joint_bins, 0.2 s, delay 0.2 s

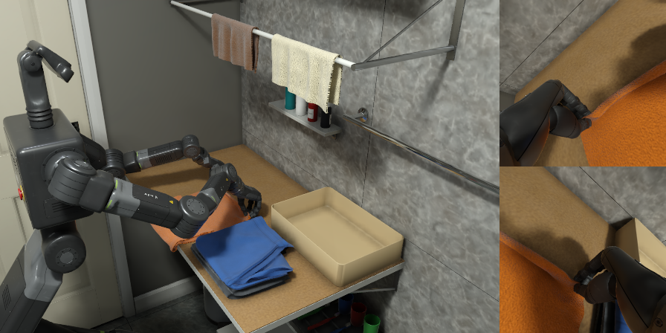R joints 58 14 -67 65 28 -62 54, 623 -67 825, 0 3 -100, 100 -2 0, 0, tips 16 38 125, 23 53 126, 5 52 127, -13 47 122, -28 49 109. L joints 41 12 -28 71 14 -68 22, 623 165 826, -1 0 -100, -100 2 1, 1, tips 14 -36 125, 20 -51 126, 4 -54 127, -12 -47 121, -27 -49 109. Torso joints 331. Base. Camera -149 -1363 1806, 46 76 -46, 85 -52 -1

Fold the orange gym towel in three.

127 135 130 147 123 121 135 0 128 128 128 128 128 128 128 128 128 128 128 128 128 128 128 123 132 130 146 127 122 131 0 128 128 128 128 128 128 128 128 128 128 128 128 128 128 128 128 128 128 128
